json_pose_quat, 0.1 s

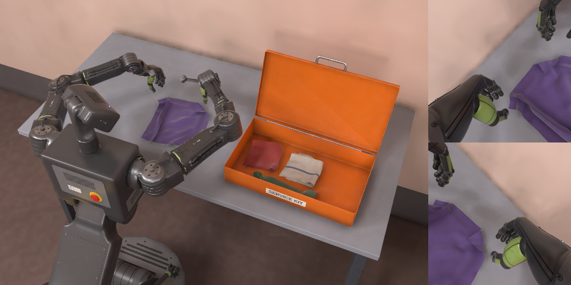R 647 -131 110, -1 5 -100, 96 27 1, 31, tips 15 24 124, 21 70 125, 4 70 125, -12 70 122, -28 71 109. L 632 104 106, -1 -5 -100, -97 25 0, 31, tips 15 -24 124, 21 -69 125, 4 -70 125, -12 -70 121, -28 -71 109. Base. Camera -785 -818 1562, 61 28 -74, 39 -92 -2
{"right": {"position": [0.647, -0.131, 0.110], "rotation": [0.019, -0.602, -0.798, -0.018], "gripper": 0.031, "thumb": [0.015, 0.024, 0.124], "index": [0.021, 0.070, 0.125], "middle": [0.004, 0.070, 0.125], "ring": [-0.012, 0.070, 0.122], "little": [-0.028, 0.071, 0.109]}, "left": {"position": [0.632, 0.104, 0.106], "rotation": [0.021, 0.610, -0.792, 0.016], "gripper": 0.031, "thumb": [0.015, -0.024, 0.124], "index": [0.021, -0.069, 0.125], "middle": [0.004, -0.070, 0.125], "ring": [-0.012, -0.070, 0.121], "little": [-0.028, -0.071, 0.109]}, "base": [0.000, 0.000, 0.000]}

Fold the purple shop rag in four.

{"right": {"position": [0.620, -0.134, 0.123], "rotation": [0.014, -0.626, -0.780, -0.014], "index": [0.021, 0.069, 0.125], "middle": [0.004, 0.071, 0.125], "ring": [-0.012, 0.070, 0.121], "little": [-0.028, 0.072, 0.109]}, "left": {"position": [0.604, 0.107, 0.120], "rotation": [0.020, 0.634, -0.773, 0.016], "thumb": [0.015, -0.023, 0.125], "middle": [0.004, -0.069, 0.125], "ring": [-0.013, -0.070, 0.121], "little": [-0.028, -0.072, 0.109]}}
